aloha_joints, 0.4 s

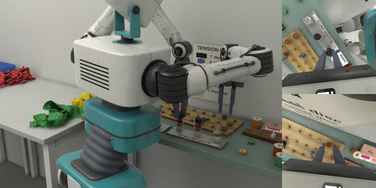R joints 98 20 -101 76 -81 84 -152, 534 -95 51, 0 0 -100, 45 -89 0, 33. L joints 148 -13 -127 111 -27 42 152, 295 -48 81, 0 -1 -100, -98 18 -1, 25. Torso joints 317. Base. Camera -616 -873 585, 62 72 -33, 76 -65 0
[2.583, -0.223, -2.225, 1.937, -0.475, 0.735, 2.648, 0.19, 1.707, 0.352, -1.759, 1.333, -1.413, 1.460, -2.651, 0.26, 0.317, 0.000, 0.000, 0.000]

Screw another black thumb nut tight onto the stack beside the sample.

[2.535, -0.194, -2.199, 1.932, -0.551, 0.767, 2.490, 0.11, 1.707, 0.351, -1.759, 1.332, -1.413, 1.460, -2.651, 0.26, 0.317, 0.000, 0.000, 0.000]
